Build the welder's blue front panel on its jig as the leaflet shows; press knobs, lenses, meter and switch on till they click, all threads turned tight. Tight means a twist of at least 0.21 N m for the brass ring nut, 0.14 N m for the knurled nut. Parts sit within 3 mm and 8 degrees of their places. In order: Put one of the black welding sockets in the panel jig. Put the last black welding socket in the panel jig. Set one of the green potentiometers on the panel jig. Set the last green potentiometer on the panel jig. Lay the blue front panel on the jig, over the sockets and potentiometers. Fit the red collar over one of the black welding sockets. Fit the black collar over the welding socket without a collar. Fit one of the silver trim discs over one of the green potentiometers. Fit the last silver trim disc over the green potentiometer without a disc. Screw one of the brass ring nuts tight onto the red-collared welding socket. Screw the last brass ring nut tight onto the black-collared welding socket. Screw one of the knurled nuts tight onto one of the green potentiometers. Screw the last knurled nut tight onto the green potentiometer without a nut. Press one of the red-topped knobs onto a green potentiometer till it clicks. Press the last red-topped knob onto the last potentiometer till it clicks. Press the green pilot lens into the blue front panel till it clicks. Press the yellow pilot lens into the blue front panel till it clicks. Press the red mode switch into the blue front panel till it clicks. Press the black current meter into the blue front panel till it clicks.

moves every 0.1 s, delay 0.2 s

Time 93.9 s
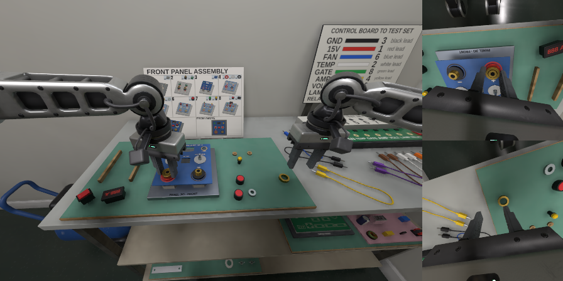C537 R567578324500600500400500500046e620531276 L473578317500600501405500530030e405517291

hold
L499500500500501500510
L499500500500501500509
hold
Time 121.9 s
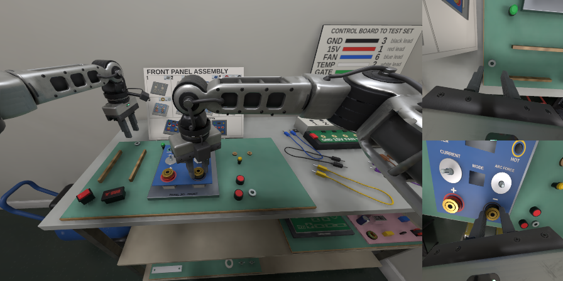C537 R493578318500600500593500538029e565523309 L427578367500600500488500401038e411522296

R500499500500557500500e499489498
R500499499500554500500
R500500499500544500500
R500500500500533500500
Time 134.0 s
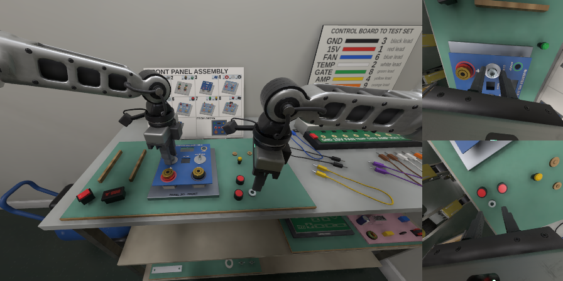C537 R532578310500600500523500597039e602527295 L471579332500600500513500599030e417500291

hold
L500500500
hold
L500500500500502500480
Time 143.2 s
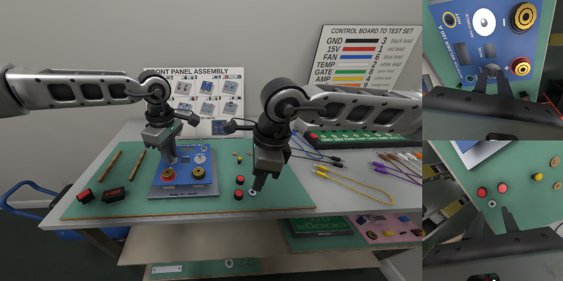C537 R532578310500600500523500597039e602527295 L471579332500600500467500406021e410516294

L500501500500556500500
L500501500500556500500
L500501500500555500500
L500501500500555500500
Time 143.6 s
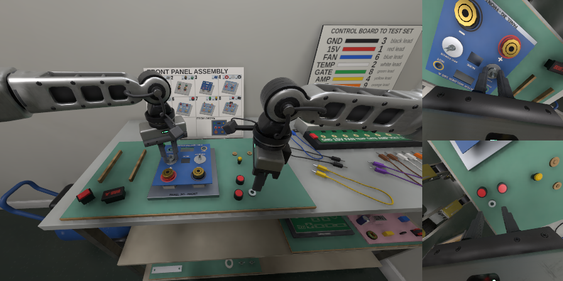C537 R532578310500600500523500597039e602527295 L471579332500600500405500469021e410518295

L500501500500554500500
L500501500500544500500
L500501500500530500510e500500500
L500501500500507500500
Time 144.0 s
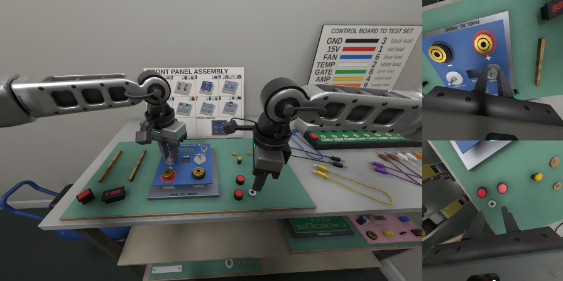C537 R532578310500600500523500597039e602527295 L471579332500600500411500546021e409521295

L500501500500484500500
L500499501500464500500
L500499500500453500500
L500500500500448500500e501494499
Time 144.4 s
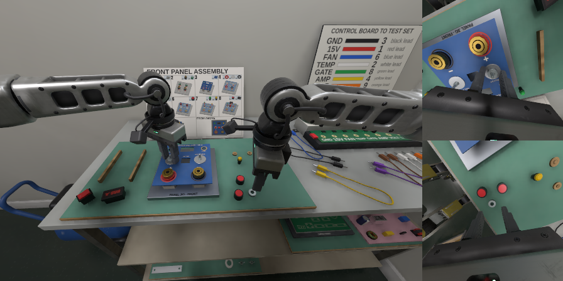C537 R532578310500600500523500597039e602527295 L471579332500600500411500545031e409521295

L500500500500447500500
L500500500500447500500
L500500500500448500500
L500500500500448500500e501493499
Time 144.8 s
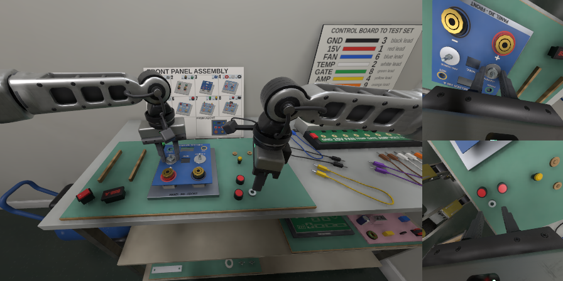C537 R532577310500600500523500597039e602527295 L471579332500600500404500471031e410519295

L500500500500447500500
L500500500500447500500
L500500500500447500500
L500500500500448500500e502493499
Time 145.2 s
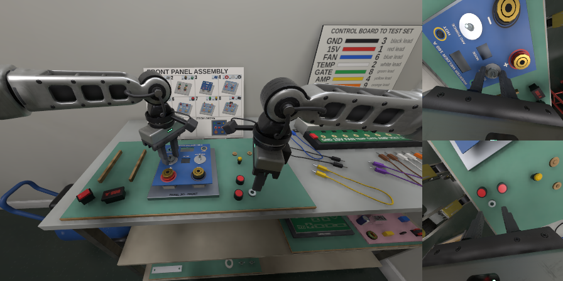C537 R532578311500600500523500597039e602527295 L471579332500600500452500412031e410517295

L500500500500448500500
L500499500500447500500
L500500500500447500500
L500500500501447500500
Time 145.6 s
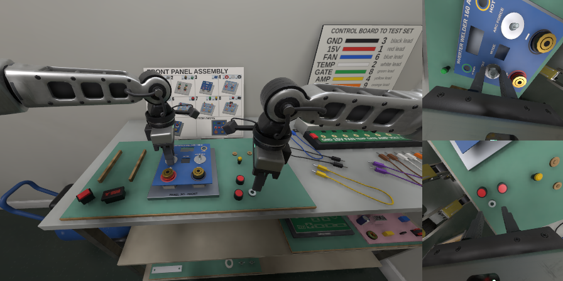C537 R532578310500600500523500597039e602527295 L471579332500600500527500404031e411514294

L500500500501447500500e502491498
L500500500500448500500
L500500500500448500500
L500500500500447500500
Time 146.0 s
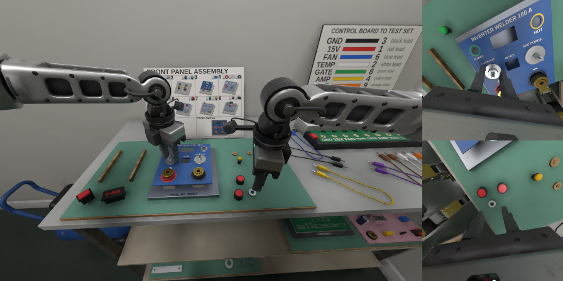C537 R532578310500600500523500597039e602527295 L471579332500600500587500451031e411512294

L500500499500447500500e504490498
L500500500500448500500
L501500500500448500500
L500500500500447500500
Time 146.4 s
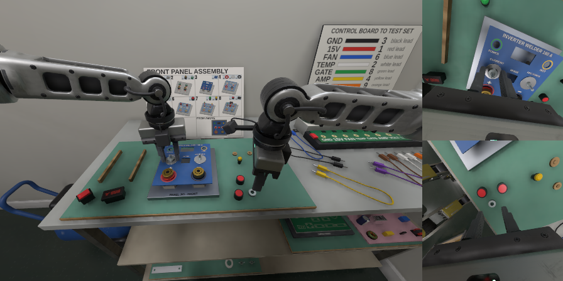C537 R532578310500600500523500597039e602527295 L471579332500600500597500526031e413508293

L500500500500449500500
L500500500500458500500e504491498
L500500500500470500500
L500500500500484500500
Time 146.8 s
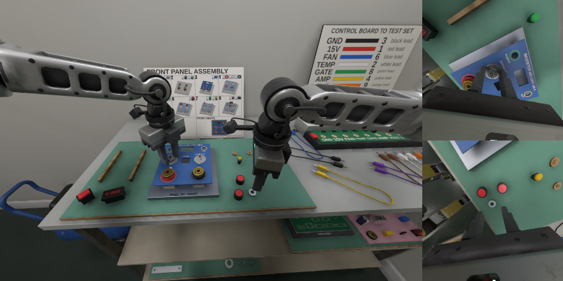C537 R532578310500600500523500597039e602527295 L471579332500600500560500580031e414505292

hold
L500500500500499500500
hold
hold
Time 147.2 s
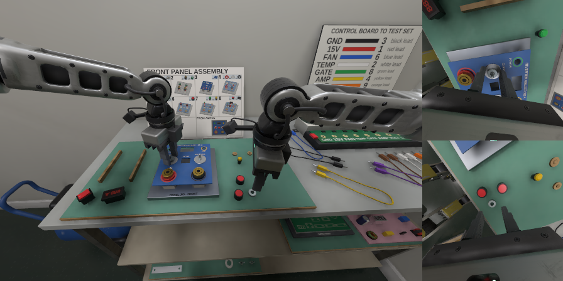C537 R532578310500600500523500597039e602527295 L471579332500600500535500594031e415503292

L500500500500511500480
L500500500500524500500
L499500500500537500500
L500500500500547500500
L500500500500551500500
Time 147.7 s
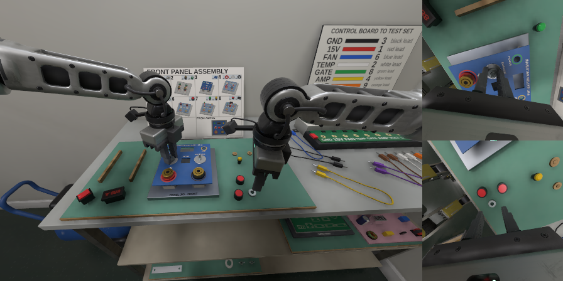C537 R532578310500600500523500597039e602527295 L471579332500600500549500587020e415504292

L500500500500552500500e498507502
L500500500500552500500
L500500500500553500500
L499500501500553500500
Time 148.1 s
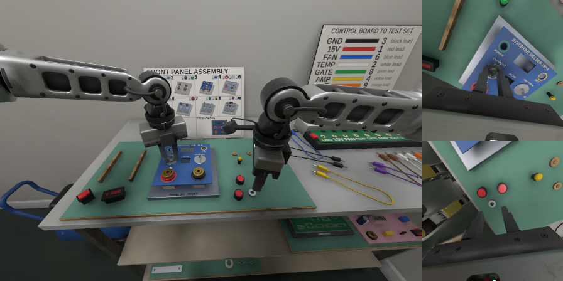C537 R532578310500600500523500597039e602527295 L471579332500600500594500533020e413508293

L500500501500553500500
L500500501500552500500e499504501
L500499501500552500500
L500499501501553500500
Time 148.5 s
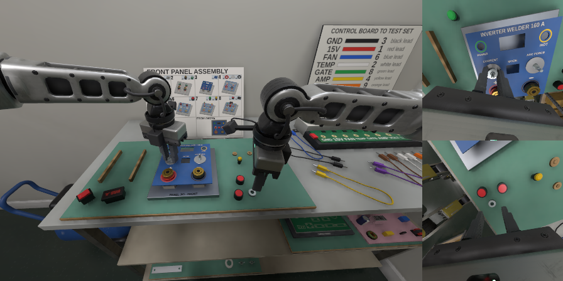C537 R532578310500600500523500597039e602527295 L471579332500600500594500466020e411512294

L500499501501553500500
L500499501501552500500
L500500501500552500500
L500500500500553500500e499503500
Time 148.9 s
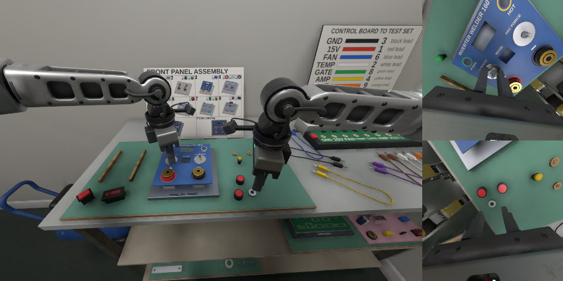C537 R532578310500600500523500597039e602527295 L471579332500600500534500406020e411514294

L500499500500553500500
L500499500500553500500
L500499500500553500500
L500500500500554500500
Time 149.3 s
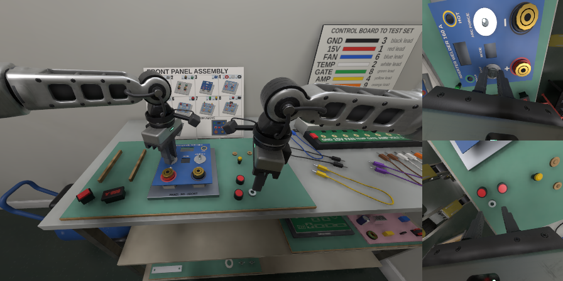C537 R532578310500600500523500597039e602527295 L471579332500600500468500405020e410516294

L500500500500553500500e500503501
L500500500500553500500
L500500499500552500500
L500500499499543500500
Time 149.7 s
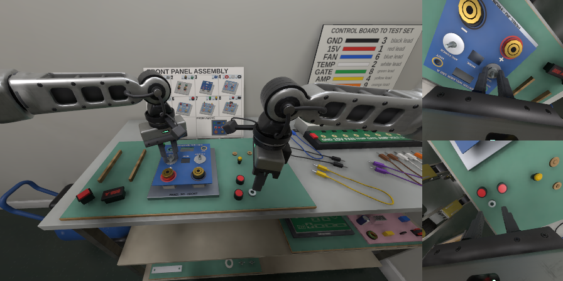C537 R532578310500600500523500597039e602527295 L471579332500600500407500463021e410519295

L500500500500531500500
L500500500500517500500
L500500500500507500500
hold
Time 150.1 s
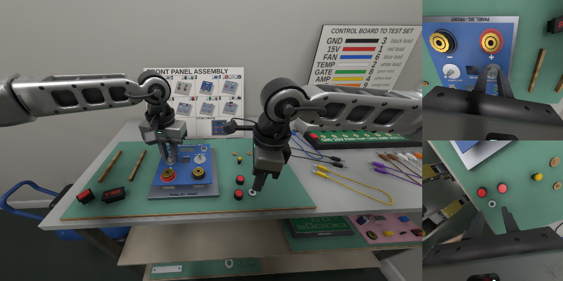C537 R532578310500600500523500597039e602527295 L471579332500600500403500523021e409521295

hold
L500500500500510500500
L500500500500518500500
L499500500500514500500
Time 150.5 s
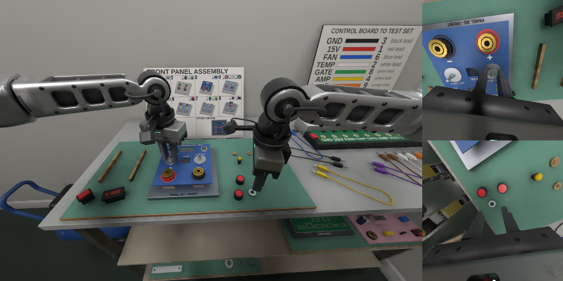C537 R532578310500600500523500597039e602527295 L471579332500600500404500529021e409521295

hold
hold
L500500500500510500500e501497500
L500500500500519500500
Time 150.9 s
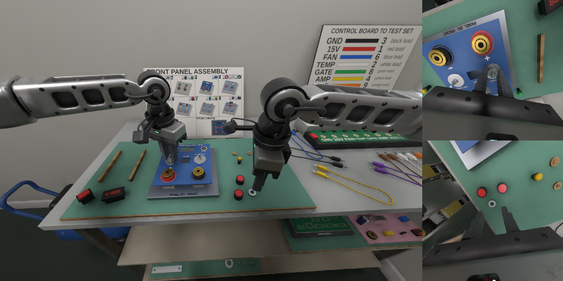C537 R532578310500600500523500597039e602527295 L471579332500600500411500545020e409522295

L500500500500515500500
hold
hold
R499510500 L499500500500501500510
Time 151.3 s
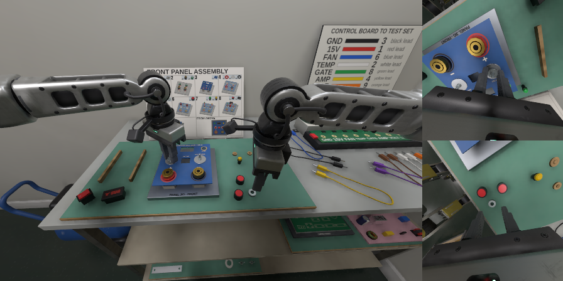C537 R532578310500600500523500597039e602527295 L471579332500600500419500559021e409521295

R499520499
R499526499
R500526499
R500521500
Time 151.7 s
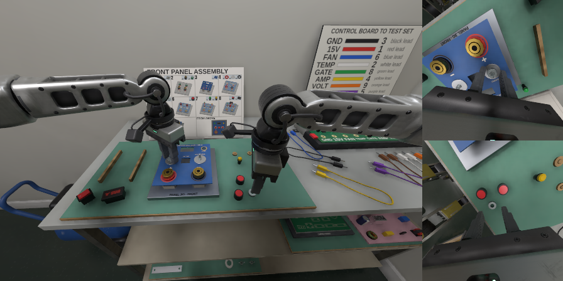C537 R532581310500600500523500597039e602530296 L471579332500600500420500560031e409521295

R500514500
R500507500
hold
R500500500
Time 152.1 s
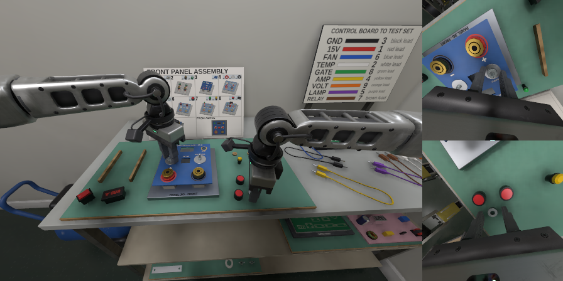C537 R531590310500600500523500597039e602534296 L471579332500600500421500561031e409521295

R500500500500500500472
hold
hold
R500500500
